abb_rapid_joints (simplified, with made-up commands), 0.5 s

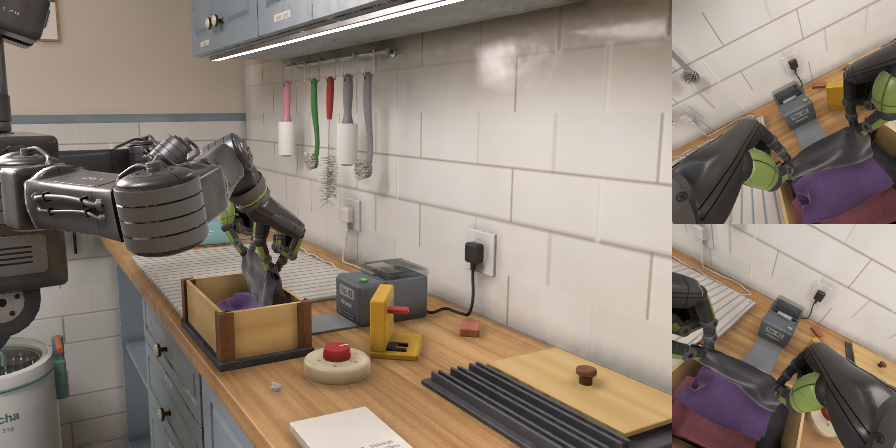R joints 90 77 -81 133 -110 70 -109, 412 -248 143, -2 25 -97, 99 -13 -5, 0, tips 15 40 123, 17 55 125, 7 45 64, -10 43 57, -22 42 51. L joints 90 10 -84 112 49 -85 99, 425 -116 149, 4 -27 -96, -99 13 -8, 0, tips 15 -39 123, 16 -54 124, 7 -45 64, -10 -43 57, -22 -42 51. Torso joints 438. Base. Camera -102 -1233 406, 54 83 -17, 84 -55 -1
T_ROB_R: MoveAbsJ [90.4,77.4,-81.4,132.8,-109.7,70.5,-108.9], v10, fine, tool0;
T_ROB_R: g_MoveTo 0.0;
T_ROB_R: Set_thumb [15.1,40.2,123.4];
T_ROB_R: Set_index [16.5,54.7,124.6];
T_ROB_R: Set_middle [6.8,44.9,63.6];
T_ROB_R: Set_ring [-9.8,43.2,56.8];
T_ROB_R: Set_little [-21.8,42.0,51.2];
T_ROB_L: MoveAbsJ [89.7,10.2,-84.2,112.4,49.1,-84.9,99.1], v10, fine, tool0;
T_ROB_L: g_MoveTo 0.0;
T_ROB_L: Set_thumb [14.7,-38.8,123.3];
T_ROB_L: Set_index [16.4,-54.0,124.3];
T_ROB_L: Set_middle [6.7,-44.8,63.5];
T_ROB_L: Set_ring [-9.9,-43.1,56.8];
T_ROB_L: Set_little [-22.1,-42.1,51.2];
Set_torso [438.2];
Set_base [0.0,0.0,0.0];

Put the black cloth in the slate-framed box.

T_ROB_R: MoveAbsJ [89.2,78.2,-81.9,134.3,-110.6,70.0,-107.9], v30, fine, tool0;
T_ROB_R: Set_thumb [16.1,45.3,121.8];
T_ROB_R: Set_index [17.3,49.5,122.8];
T_ROB_R: Set_middle [6.7,44.6,62.8];
T_ROB_R: Set_ring [-9.9,43.3,56.9];
T_ROB_R: Set_little [-21.3,41.6,51.5];
T_ROB_L: MoveAbsJ [88.9,10.2,-84.5,113.8,49.2,-85.8,100.3], v30, fine, tool0;
T_ROB_L: Set_thumb [15.4,-42.9,122.0];
T_ROB_L: Set_index [16.9,-49.8,122.9];
T_ROB_L: Set_middle [6.6,-44.8,63.7];
T_ROB_L: Set_ring [-10.2,-42.6,56.4];
T_ROB_L: Set_little [-21.8,-42.1,51.2];
Set_base [0.1,0.0,0.0];
